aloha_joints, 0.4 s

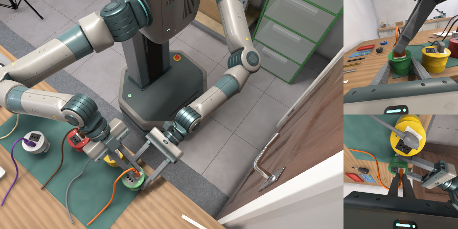R joints 114 106 -97 133 80 -70 24, 455 -526 873, 64 5 -77, -8 100 0, 13. L joints 64 -21 -83 73 -124 21 6, 459 -533 812, 3 -97 -24, -100 -3 0, 69. Torso joints 502. Camera 689 -588 1719, -31 30 -90, 69 72 0
[1.113, -0.365, -1.450, 1.268, -2.164, 0.370, 0.098, 0.54, 1.986, 1.858, -1.688, 2.329, 1.403, -1.217, 0.421, 0.10, 0.502]

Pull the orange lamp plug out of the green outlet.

[1.109, -0.366, -1.453, 1.265, -2.169, 0.371, 0.097, 0.47, 2.031, 1.833, -1.632, 2.313, 1.465, -1.294, 0.422, 0.00, 0.501]
